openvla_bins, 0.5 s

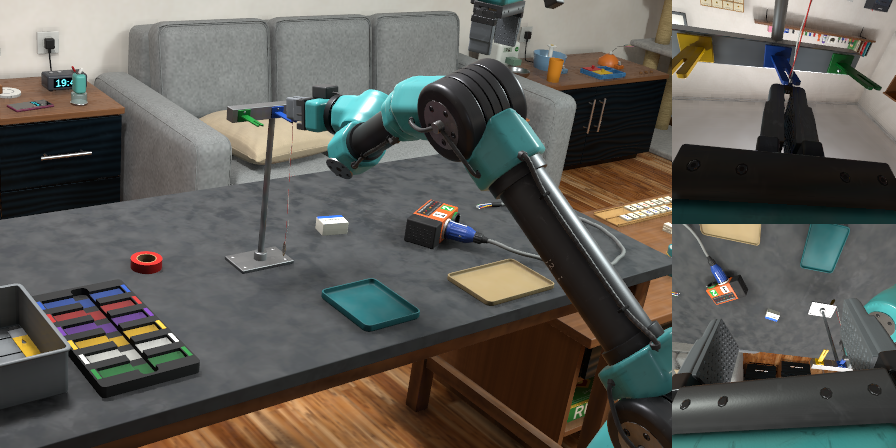R 269 -312 1654, -11 91 40, -54 28 -79, 94. L -73 -210 1750, -72 -19 67, -69 20 -69, 5. Camera 862, 11 -91 -40

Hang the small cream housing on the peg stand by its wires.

128 128 128 128 128 128 255 124 126 134 128 128 128 0
